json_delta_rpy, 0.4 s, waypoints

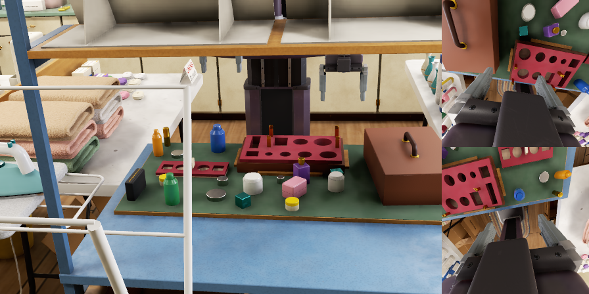R 325 -125 273, 0 0 -100, 0 -100 0, 94. L 437 223 225, 0 0 -100, 0 -100 0, 94. Base. Camera 1955 171 750, -90 -17 -40, -16 98 -6

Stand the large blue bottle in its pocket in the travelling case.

{"right": {"position": {"x": 12.9, "y": -15.1, "z": -7.3}, "rotation": {"roll": 0.0, "pitch": 0.1, "yaw": 0.0}}, "left": {"position": {"x": -4.0, "y": -19.0, "z": -5.8}, "rotation": {"roll": 0.0, "pitch": 0.1, "yaw": -0.5}, "grip": 0.62}}
